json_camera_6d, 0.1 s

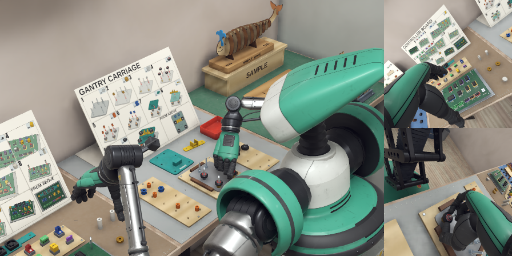R 124 148 2017, 1 85 53, -21 52 -83, 10, tips 17 29 106, 18 65 107, 6 44 67, -10 41 60, -22 40 54. L -205 181 1496, 1 85 53, 73 36 -58, 96, tips 15 12 123, 21 -106 124, 4 -106 125, -13 -107 122, -28 -104 102. Base. Camera 2065, -1 -85 -53
{"right": {"position": [0.124, 0.148, 2.017], "rotation": [0.978, 0.103, -0.181, -0.208, 0.524, -0.826], "gripper": 0.010, "thumb": [0.017, 0.029, 0.106], "index": [0.018, 0.065, 0.107], "middle": [0.006, 0.044, 0.067], "ring": [-0.010, 0.041, 0.060], "little": [-0.022, 0.040, 0.054]}, "left": {"position": [-0.205, 0.181, 1.496], "rotation": [0.682, -0.397, 0.614, 0.732, 0.357, -0.581], "gripper": 0.096, "thumb": [0.015, 0.012, 0.123], "index": [0.021, -0.106, 0.124], "middle": [0.004, -0.106, 0.125], "ring": [-0.013, -0.107, 0.122], "little": [-0.028, -0.104, 0.102]}, "base": [0.000, 0.000, 0.000]}

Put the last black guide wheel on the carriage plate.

{"right": {"position": [0.124, 0.151, 2.018], "rotation": [0.978, 0.105, -0.180, -0.208, 0.526, -0.824], "gripper": 0.013, "thumb": [0.017, 0.027, 0.106], "index": [0.018, 0.067, 0.107], "middle": [0.006, 0.044, 0.067], "ring": [-0.010, 0.041, 0.059], "little": [-0.022, 0.040, 0.054]}, "left": {"position": [-0.205, 0.181, 1.496], "rotation": [0.682, -0.397, 0.614, 0.731, 0.357, -0.581], "gripper": 0.096, "thumb": [0.015, 0.012, 0.123], "index": [0.021, -0.106, 0.124], "middle": [0.004, -0.106, 0.125], "ring": [-0.013, -0.107, 0.122], "little": [-0.028, -0.104, 0.102]}, "base": [0.000, 0.000, 0.000]}
